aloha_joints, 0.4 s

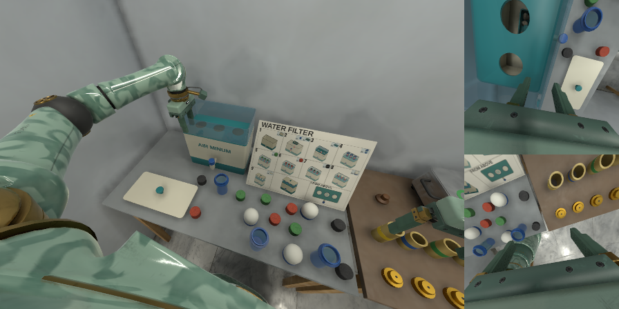R joints 94 72 -88 124 -126 110 -163, 385 -318 270, 0 0 -100, 0 -100 0, 110. L joints 80 57 -70 80 119 -114 -24, 532 403 247, 2 -3 -100, -99 -12 -1, 44. Torso joints 344. Base. Head 24 48. Camera 136 32 639, 61 27 -74, 41 -91 0
[1.399, 0.990, -1.221, 1.397, 2.076, -1.985, -0.424, 0.40, 1.637, 1.252, -1.534, 2.171, -2.205, 1.914, -2.840, 1.00, 0.344, 0.000, 0.000, 0.000, 0.417, 0.837]

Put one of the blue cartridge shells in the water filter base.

[1.414, 0.996, -1.221, 1.401, 2.097, -2.001, -0.407, 0.60, 1.638, 1.253, -1.533, 2.171, -2.205, 1.914, -2.840, 1.00, 0.344, 0.000, 0.000, 0.000, 0.417, 0.837]
